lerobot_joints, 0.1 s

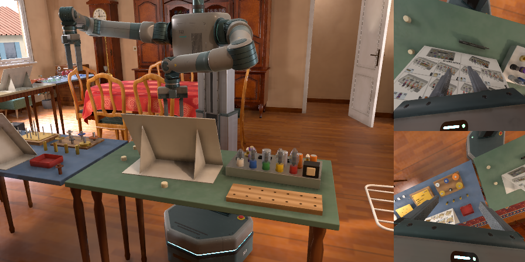R joints 106 71 -94 108 -82 99 -128, 519 -462 1236, 0 0 -100, 26 97 0, 128. L joints 78 35 -99 127 72 -83 131, 444 126 1004, 0 1 -100, -61 79 1, 52. Torso joints 880. Base. Camera 1523 1029 1394, -78 -56 -29, -58 81 -2
{"right_j1.pos": 106.4, "right_j2.pos": 71.5, "right_j3.pos": -94.3, "right_j4.pos": 108.2, "right_j5.pos": -81.5, "right_j6.pos": 99.0, "right_j7.pos": -127.7, "right_grip.pos": 100, "left_j1.pos": 78.2, "left_j2.pos": 35.3, "left_j3.pos": -99.4, "left_j4.pos": 127.0, "left_j5.pos": 72.4, "left_j6.pos": -83.3, "left_j7.pos": 131.4, "left_grip.pos": 41, "t1.pos": 880.0, "forward.pos": 0.0, "left.pos": 0.0, "turn_left.pos": 0.0}

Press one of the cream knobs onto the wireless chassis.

{"right_j1.pos": 106.4, "right_j2.pos": 71.5, "right_j3.pos": -94.3, "right_j4.pos": 108.3, "right_j5.pos": -81.5, "right_j6.pos": 99.0, "right_j7.pos": -127.7, "right_grip.pos": 100, "left_j1.pos": 78.9, "left_j2.pos": 26.0, "left_j3.pos": -97.4, "left_j4.pos": 119.2, "left_j5.pos": 74.9, "left_j6.pos": -84.3, "left_j7.pos": 137.4, "left_grip.pos": 41, "t1.pos": 880.2, "forward.pos": 0.0, "left.pos": 0.0, "turn_left.pos": 0.0}
